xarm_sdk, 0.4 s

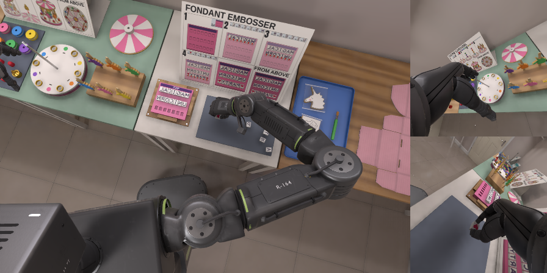R 380 -317 54, 0 0 -100, 44 90 0, 7, tips 13 26 104, 13 53 105, 6 37 55, -8 33 50, -18 34 45. L 510 204 350, 0 0 -100, -100 0 0, 81, tips 13 10 103, 18 -89 104, 3 -90 105, -11 -90 102, -24 -88 86. Base. Camera 140 -239 909, 20 -2 -98, -17 -99 -1
right.set_servo_cartesian([380.0, -316.7, 53.8, 179.9, 0.1, 154.0])
right.set_gripper_position(71)
right.move_thumb(12.8, 25.6, 104.0)
right.move_index(12.8, 53.3, 104.9)
right.move_middle(5.7, 36.6, 54.9)
right.move_ring(-8.4, 33.2, 49.9)
right.move_little(-18.0, 33.5, 44.7)
left.set_servo_cartesian([509.7, 203.5, 350.2, 179.9, 0.1, -90.0])
left.set_gripper_position(850)
left.move_thumb(12.6, 10.3, 103.3)
left.move_index(17.8, -89.0, 104.3)
left.move_middle(3.3, -89.5, 105.2)
left.move_ring(-10.6, -90.1, 102.1)
left.move_little(-23.7, -87.9, 85.7)
base.move(0.0, 0.0, 0.0)

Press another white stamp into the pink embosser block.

right.set_servo_cartesian([398.3, -260.0, 73.8, 179.6, 0.2, 193.0])
right.set_gripper_position(0)
right.move_thumb(13.6, 37.0, 100.2)
right.move_index(14.6, 41.7, 101.3)
right.move_middle(5.7, 37.6, 53.0)
right.move_ring(-8.4, 33.4, 48.8)
right.move_little(-17.6, 33.9, 43.6)
left.set_servo_cartesian([510.9, 203.8, 349.6, 179.9, 0.0, -90.0])
base.move(0.1, 0.1, 0.0)
